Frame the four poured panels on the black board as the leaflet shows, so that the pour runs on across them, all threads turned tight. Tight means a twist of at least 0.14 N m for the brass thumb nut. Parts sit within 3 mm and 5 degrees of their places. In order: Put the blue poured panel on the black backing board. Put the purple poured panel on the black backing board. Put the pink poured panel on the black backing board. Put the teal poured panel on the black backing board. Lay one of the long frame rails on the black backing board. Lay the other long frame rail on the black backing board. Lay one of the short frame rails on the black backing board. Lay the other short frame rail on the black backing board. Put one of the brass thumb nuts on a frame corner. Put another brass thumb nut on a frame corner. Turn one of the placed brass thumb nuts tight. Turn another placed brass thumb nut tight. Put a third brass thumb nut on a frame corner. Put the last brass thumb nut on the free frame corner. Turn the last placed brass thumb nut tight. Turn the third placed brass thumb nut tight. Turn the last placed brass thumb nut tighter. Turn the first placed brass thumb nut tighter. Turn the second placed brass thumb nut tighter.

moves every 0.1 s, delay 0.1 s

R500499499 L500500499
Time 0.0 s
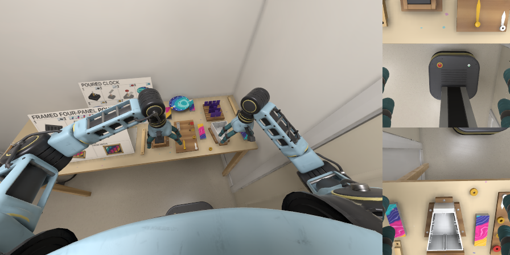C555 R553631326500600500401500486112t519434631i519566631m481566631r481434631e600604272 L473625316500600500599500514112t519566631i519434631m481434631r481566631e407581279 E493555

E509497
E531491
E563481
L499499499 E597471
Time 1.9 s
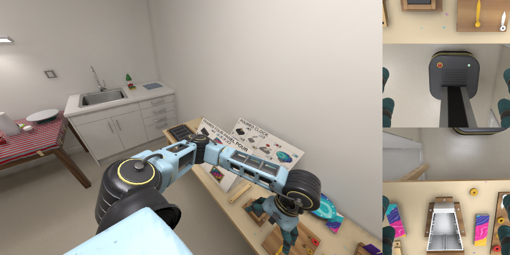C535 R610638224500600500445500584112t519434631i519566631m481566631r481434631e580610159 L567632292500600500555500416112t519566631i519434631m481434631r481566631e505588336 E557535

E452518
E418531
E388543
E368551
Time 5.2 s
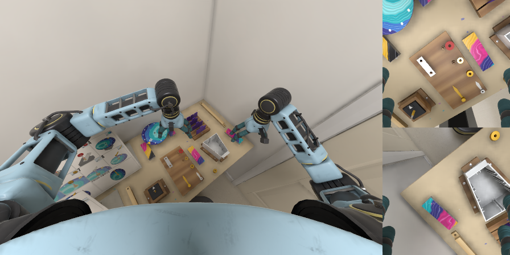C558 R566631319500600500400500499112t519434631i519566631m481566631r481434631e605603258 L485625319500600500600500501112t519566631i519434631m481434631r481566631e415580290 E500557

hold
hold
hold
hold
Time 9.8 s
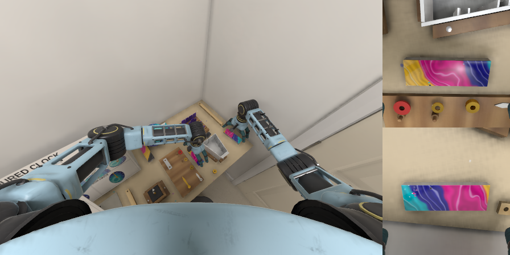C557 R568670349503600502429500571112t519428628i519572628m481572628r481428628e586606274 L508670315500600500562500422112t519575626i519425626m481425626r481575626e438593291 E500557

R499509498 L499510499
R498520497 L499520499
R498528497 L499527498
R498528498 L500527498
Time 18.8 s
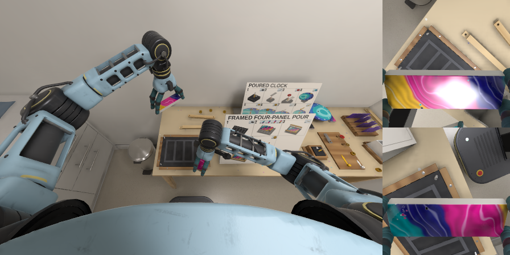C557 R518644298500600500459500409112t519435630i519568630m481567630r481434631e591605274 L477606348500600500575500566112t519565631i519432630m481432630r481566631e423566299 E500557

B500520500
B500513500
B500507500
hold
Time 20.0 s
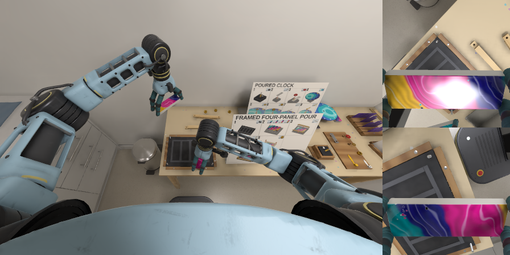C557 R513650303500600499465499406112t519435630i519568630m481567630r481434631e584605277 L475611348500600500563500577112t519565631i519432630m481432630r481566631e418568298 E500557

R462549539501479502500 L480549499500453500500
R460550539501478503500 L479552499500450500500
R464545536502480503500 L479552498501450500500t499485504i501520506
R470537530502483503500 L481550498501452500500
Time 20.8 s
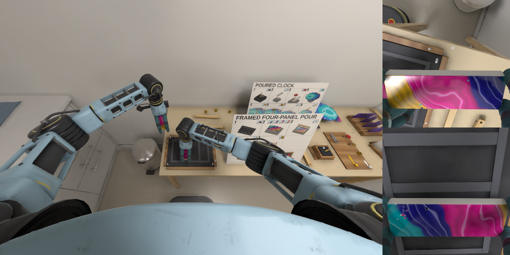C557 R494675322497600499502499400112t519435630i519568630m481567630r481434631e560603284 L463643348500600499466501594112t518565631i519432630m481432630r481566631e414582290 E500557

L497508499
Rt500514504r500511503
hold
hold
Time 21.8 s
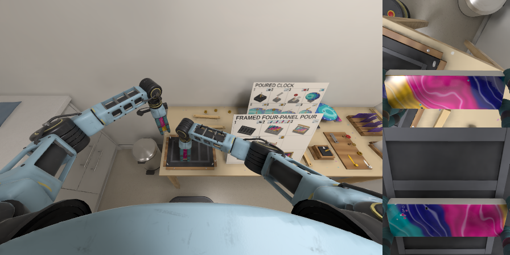C557 R494675322496600500502500400112t519435630i519568630m481567630r481434630e560603284 L462645348500600499459501591112t518565631i519432630m481432630r481566631e414583289 E500557

hold
R501500499
hold
R501502499499500498500
R502504500498499495500
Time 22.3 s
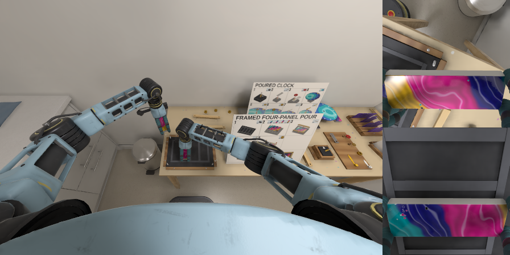C557 R494675322496600500502500400112t519435630i519568630m481567630r481434630e560603284 L462644348500600499459501591112t518565631i519432630m481432630r481566631e414583289 E500557

R502506500498499493500
R501507500498500493500
R500506499499500495500
R501505499499500497500
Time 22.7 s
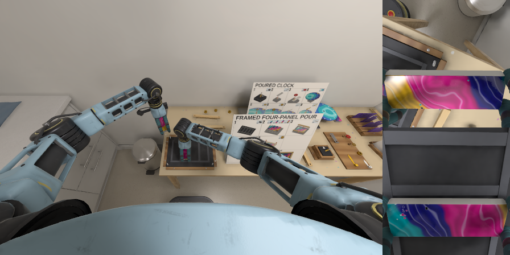C557 R494678323503600497502497400112t519435630i519568630m481567630r481434630e554602284 L462645348500600499459501591112t518565631i519432630m481432630r481566631e414583289 E500557

R500503499
R500501500
R499500501
R499500501
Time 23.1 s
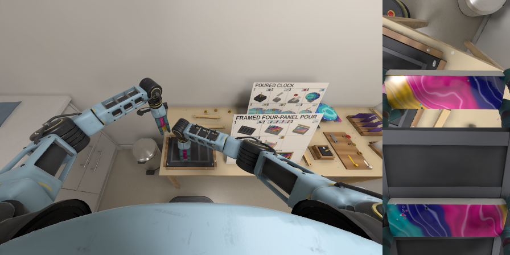C557 R494679323505600496502496400112t519435630i519568630m481567630r481434630e552602284 L462644348500600499459500591112t518565631i519432630m481432630r481566631e413583289 E500557

R499500500501500502500
R501501499502500504500 Lt500484504
R502502499502500506500
R502502499502500507500
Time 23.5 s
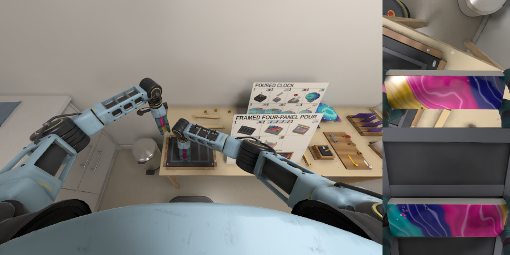C557 R494680323502600498502498400112t519435631i519568630m481567630r481434630e554602284 L462645348500600499459501591112t518565631i519432630m481432630r481566631e414583289 E500557

R503502499502500506500
hold
R502501498
hold
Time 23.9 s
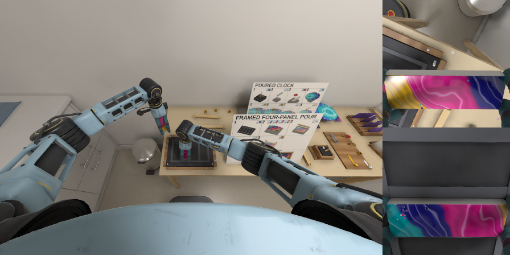C557 R494680323496600500502500400112t519435630i519568630m481567630r481434630e558604283 L462644348500600499459500591112t518565631i519432630m481432630r481566631e414583290 E500557

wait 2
Rt500511503i500485504m500487504r500508502
Rt500504501i500495502m500496502r500503501
Rt500499500i500501499m500501500r500499500
Rt500497499i500503498m500503498r500497499
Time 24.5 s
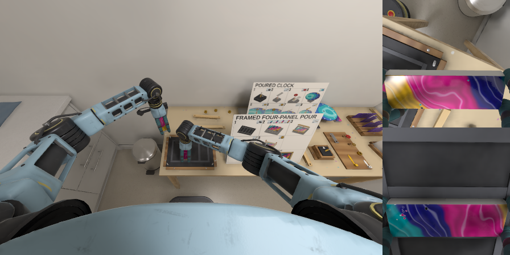C557 R494680323496600500502500400112t519434630i519569629m481568630r481433630e558604283 L462645348500600499459501591112t518565631i519432630m481432630r481566631e414583290 E500557

Rt500495498i500505497m500504497r500495498
R501499499t500490495i500510494m500508495r500492495
R501491499500500499500t500491495i500506497m500506497r500494497
R501480499t500495497i500501499m500503498
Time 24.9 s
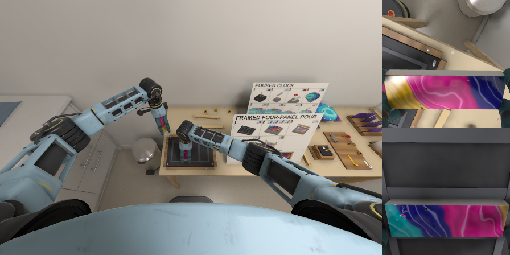C557 R494680323497600500502500400112t519424626i519577625m481575626r481426626e558604283 L462645348500600499459501591112t518565631i519432630m481432630r481566631e414583289 E500557

R504466498500500498500t500500499
R511458496500500497500t500502501 L502500497
R528461490500501497500 L510505493500502500500
R546470483 L520513488500505500500
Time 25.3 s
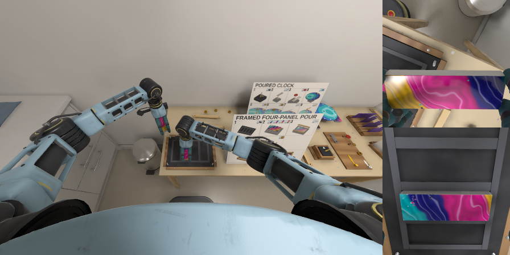C557 R498667322499600501502501400112t519425625i519575626m481575625r481425626e565602285 L463645347500600499460501592112t518565631i519432630m481432630r481566631e414583289 E500557

R560479478499502499500m500500501 L536523479501509500500
R566483477499502499500 L549531472501512500500
R566484477499502499500 L557537466500515500500
R561485478499502499500 L560539465500516499500
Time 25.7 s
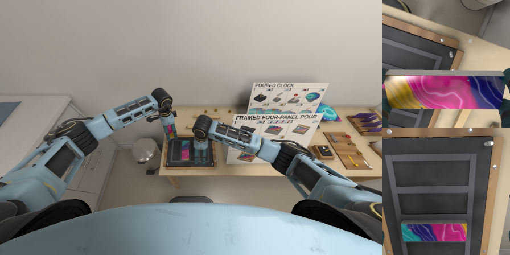C557 R519660315500600501500501400112t519425626i519575626m481575626r481425626e587601280 L477655339500600500472500596112t518565631i519432630m481432630r481566631e420589290 E500557

R553487481 L560540465500516499500
R543490484 L558539466501515499500
R531493488499501500500 L551534469501514499500
R520495492 L543529473501512499500
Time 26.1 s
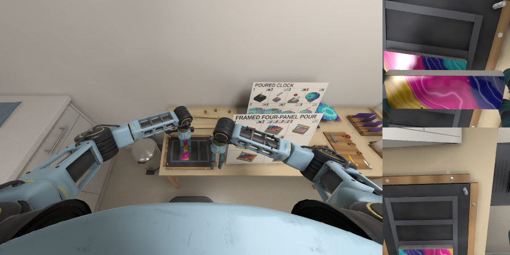C557 R534656310500600501498501400112t519425626i519575626m481575626r481425626e601596273 L497669328500600500490500600112t518565631i519432630m481432630r481566631e434595289 E500557

R511497495 L531520481500509499500
L521514487500505499500
L510507493500503499500
hold
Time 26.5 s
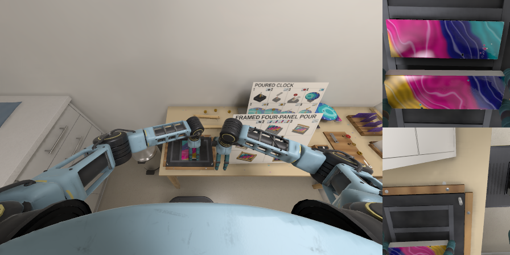C557 R537656309500600500498500400112t519425626i519575626m481575626r481425626e604595271 L507675323500600499499501600112t518565631i519432630m481432630r481566631e442598288 E500557

hold
hold
L500499499
hold
hold
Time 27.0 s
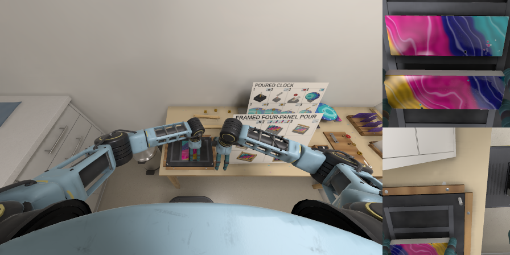C557 R537656309500600500498500400112t519425626i519575626m481575626r481425626e604595271 L507675323501600500499501600112t518565631i519432630m481432630r481566631e442598288 E500557

R498500499
hold
hold
R499499499
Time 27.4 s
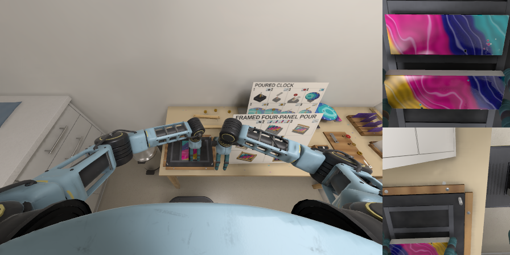C557 R537656309500600500498500400112t519425626i519575626m481575626r481425626e604595271 L507675323501600500499501600112t518565631i519432630m481432630r481566631e442598288 E500557

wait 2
L499504499499500497500
L498508499498500495500t501483504
L498510499497500493500
L498508499498500493500
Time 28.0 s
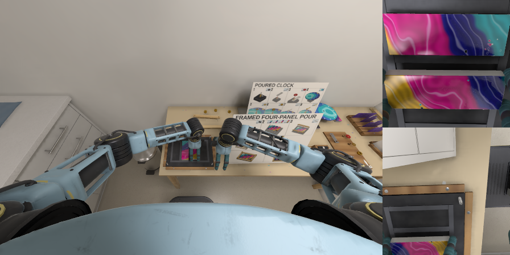C557 R537656309500600500498500400112t519425626i519575626m481575626r481425626e604595272 L507677323504600498499502600112t519565631i519432630m481432630r481566631e441599287 E500557

L498506500
L499504499
L499502500
L498501500
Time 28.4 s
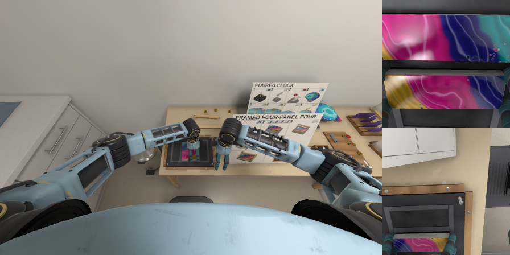C557 R537656309500600500498500400112t519425626i519575626m481575626r481425626e604595272 L507679323509599497499503600112t519564631i519432630m481432630r481566631e440600287 E500557

L497501501
L497501501500500501500
L498501501501500503500
L499502500501500505500m500518505r500490503
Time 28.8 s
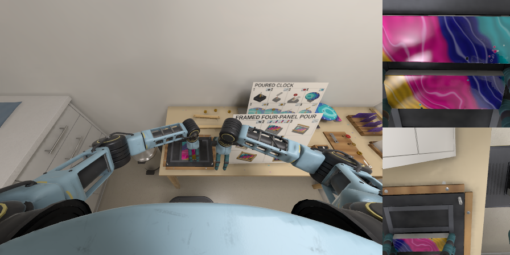C557 R537656309500600500498500400112t519425626i519575626m481575626r481425626e604595272 L506679324509600497500503600112t519564631i519432630m481432630r481566631e440599287 E500557

L500503499502500506500
L500503499502500506500
L500502498
L500501498500500502500
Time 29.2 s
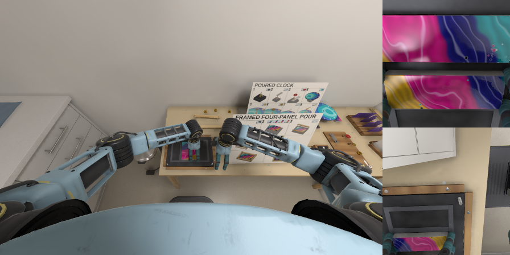C557 R537656309500600500498500400112t519425626i519575626m481575626r481425626e604595272 L507680324502600500500500600112t519564631i519432630m481432630r481566631e443599287 E500557

hold
hold
L499499499500500500500
hold
hold
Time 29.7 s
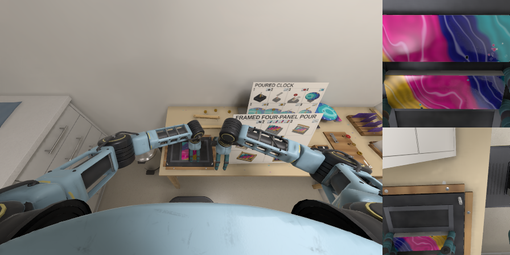C557 R537656309500600500498500400112t519425626i519575626m481575626r481425626e604595272 L507680323501600500500500600112t519564631i519432630m481432630r481566631e444599287 E500557

hold
R499490499 L499501499t499486504i500517505m500516505r500491503
R499478499 Lt500494501i500507502m500506502r500496501
R499461499 Lt500501500i500499500m500499500r500501500
R500447500 Lt500503500i500497498m500497498r500503499
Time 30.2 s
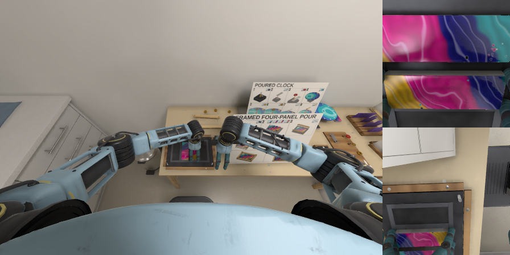C557 R537647309500600501498501400112t519425626i519575626m481575626r481425626e605594273 L507680324501600500500500600112t519566630i519430629m481430629r481567630e444599287 E500557

R501438504499498499500 L499501499t500504499i500496497m500496497r500505498
R503433510499496499500 L499499499t500510495i500491494m500491494r500509495
R507436521499491500500e501469524 L499490499t500510494i500494496m500494496r500509494
R512441532499487500500e505458525 L500477499i500499499m500499499r500506496
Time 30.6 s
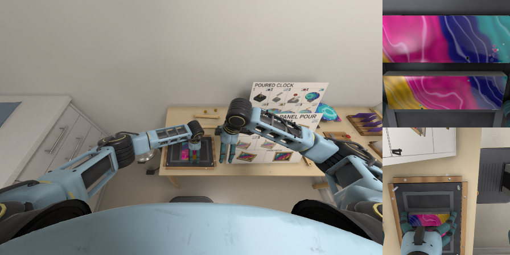C557 R538628312500600500502500400112t519425626i519575626m481575626r481425626e605586278 L507680323501600500500500600112t519575626i519424625m481424625r481574626e444599287 E500557

R515449540499484500500e503457524 L500462499500503501500t500501499r500501499
R517456543500482500500e501460520 L500450500500509501500t500498501
R515465539500484500500e498471515 L500440502500524501500i500501501
R513471533501486500500e496478512 L499433503499539501500m500500501r500499501
